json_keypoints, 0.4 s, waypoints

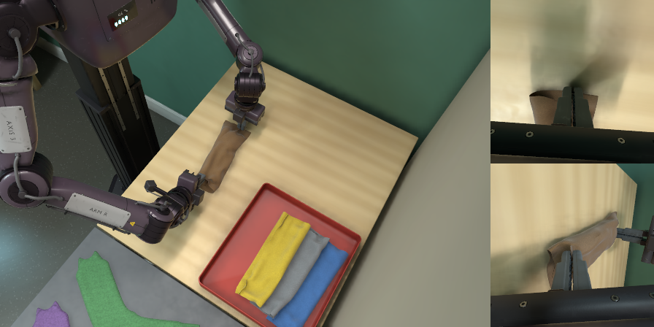R 274 -18 831, -24 77 -59, -17 56 81, 2. L 238 210 817, -8 -2 -100, 98 19 -8, 2. Base. Camera 722 -386 1957, -30 38 -88, 76 64 2
{"right": {"points": [301.9, -111.3, 902.0, 275.5, -24.7, 822.4, 271.7, -12.2, 840.4]}, "left": {"points": [246.7, 212.1, 936.1, 248.5, 211.9, 815.6, 226.7, 207.8, 817.4]}, "base": [0.0, 0.0, 0.000]}

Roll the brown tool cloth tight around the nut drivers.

{"right": {"points": [306.3, -111.3, 915.2, 279.9, -25.0, 835.3, 275.9, -12.0, 853.9]}, "left": {"points": [248.5, 209.1, 946.0, 251.6, 209.7, 825.4, 228.6, 205.3, 827.1]}, "base": [-0.1, 0.1, 0.000]}
